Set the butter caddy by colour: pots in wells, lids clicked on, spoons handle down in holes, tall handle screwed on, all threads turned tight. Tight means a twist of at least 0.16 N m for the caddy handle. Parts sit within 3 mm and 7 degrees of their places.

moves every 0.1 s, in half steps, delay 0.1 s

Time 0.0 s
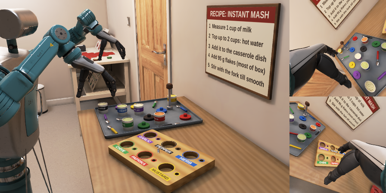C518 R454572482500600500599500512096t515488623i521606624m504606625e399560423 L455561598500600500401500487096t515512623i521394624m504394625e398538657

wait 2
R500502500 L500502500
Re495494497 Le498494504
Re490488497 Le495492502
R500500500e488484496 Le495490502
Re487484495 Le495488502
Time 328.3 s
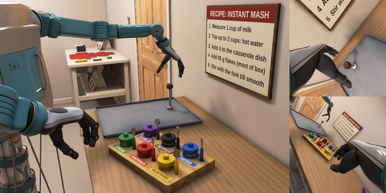C518 R461576391524594525565466568028t515526625i524568625m506569625e367525356 L527584597476597500404476488096t515513623i524394624m506394625e443528597

L500504500t500497501i500505501
L500506500t500492502i500507502m500504501
L501506498t500497501i500505500m500505500
L501504498t500496500m500505500
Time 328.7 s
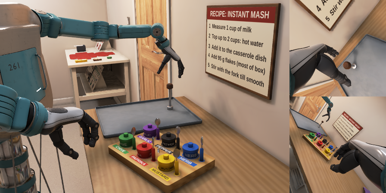C518 R461576392524594525565466568028t515526625i524568625m506569625e367525356 L527585597476597500404476488091t516507625i524402626m506399625e443529597

L500504500t500496500i500503500m500504500
L499504502m500505500
L500506500m500502500
Lt500493501i500504500m500504500
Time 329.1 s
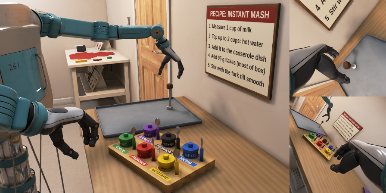C518 R461576392524594525565466568028t515526625i524568625m506569625e367525356 L527586597476597500404476488084t516503625i524404626m506403625e443529597

L500504500503500499500t500496500m500504500
L502504501m500505500
L500506500t499499499i500503500m500505500
Lt499497500m500505500
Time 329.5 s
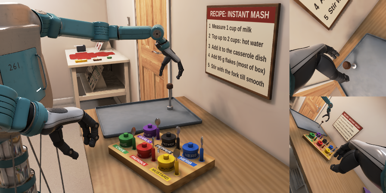C518 R461576392524594525565466568028t515526625i524568625m506569625e367525356 L527586597476597501404476488075t515498625i524408626m506409625e443530597

L500504500t500496500i500503500m500505500
L502504501t500496500i500503500m500505500
L500506500t500497500i500506500m500505500
L500504500t500496500i500503500m500505500
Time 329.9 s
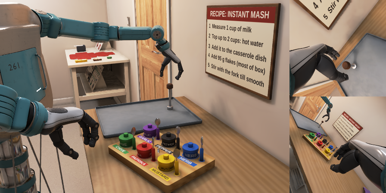C518 R461576392524594525565466568028t515526625i524568625m506569625e367525356 L527587597476597501404476488065t515494625i524413626m506415625e443530597

L500504500t500494500i500505500m500505500
L500504500t500496500m500505500
L500506500t500496500i500504500m500504500
L500512500t500496500i500504500
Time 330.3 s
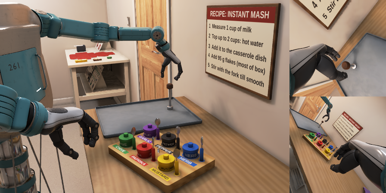C518 R461576392524594525565466568028t515526625i524568625m506569625e367525356 L527588597476597501404476488054t515489625i524418626m506421625e443530596

L500518500t500496500i500504500
Lt500496500i500504500
L500504500i500502499m500503499
Lt500499500m500501500
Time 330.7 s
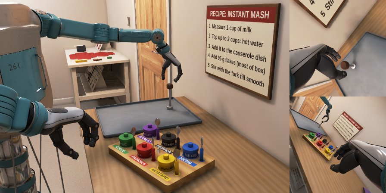C518 R461576392524594525565466568028t515526625i524568625m506569625e367525356 L527591597476597501404476488046t515484625i524423625m506424625e444531596

Lt500499500
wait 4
L500522500
L500544500499498502500t500498500i500502501m500502500
L501548498t500496499i500501500
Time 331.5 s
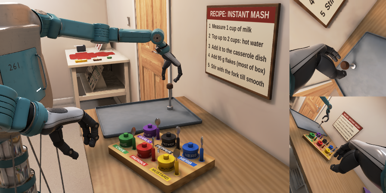C518 R461576392524594525565466568028t515526625i524568625m506569625e367525356 L527594597476597501404476487046t515484625i524423625m506423625e444533595

L500534500t500498500i500501500
L500518500i500501500
Lt500501500
hold
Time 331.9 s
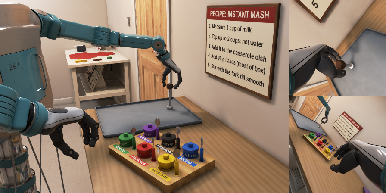C518 R461576392524594525565466568028t515526625i524568625m506569625e367525356 L527600597475597501404476487042t515481624i524425625m506425625e445535593

Lt500497500i500502500m500503500
Lt500491500i500508500m500509500
Li500509500
Lt500496499i500502499m500502499
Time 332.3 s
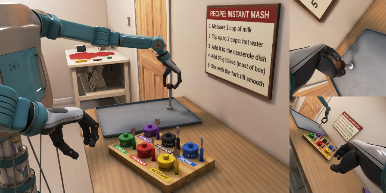C518 R461576392524594525565466568028t515526625i524568625m506569625e367525356 L527600597475597501404476487030t515476625i524431626m506431626e445535593

Lt501491498i499503499m500503498
Lt501485496i499505498m500506497
Li499507499
Li499508499m500508498
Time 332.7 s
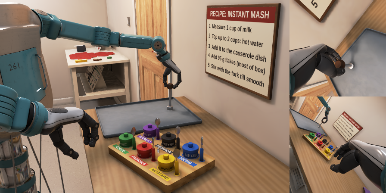C518 R461576392524594525565466568028t515526625i524568625m506569625e367525356 L527600597475597501404476487028t516474624i524430625m506431625e445535593

hold
hold
hold
L502468492
L505436478
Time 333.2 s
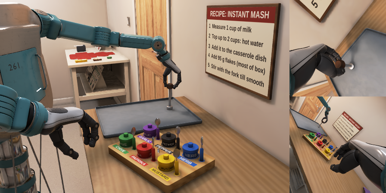C518 R461576392524594525565466568028t515526625i524568625m506569625e367525356 L527600597475597501404475487028t516474624i523431625m506431625e444534593

L514422446
L522430417
L526444395
L524456386
